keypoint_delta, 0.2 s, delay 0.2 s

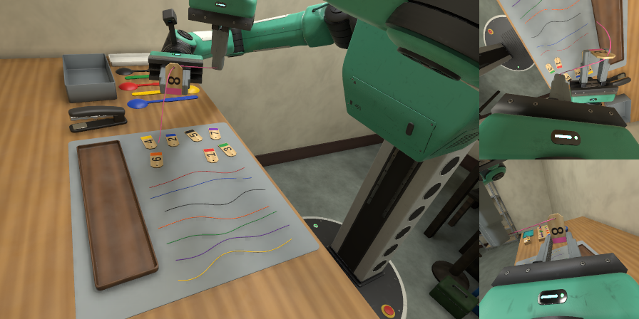R -93 252 538, 12 1 -99, -99 -1 -12, 29. L -16 209 579, -1 100 1, -99 -1 14, 0. Base. Camera 483, 8 60 79, 99 -13 0

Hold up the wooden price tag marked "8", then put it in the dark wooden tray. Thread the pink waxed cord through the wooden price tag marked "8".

R484499499472501495529501503 L520504517497499501505499494 B500500500
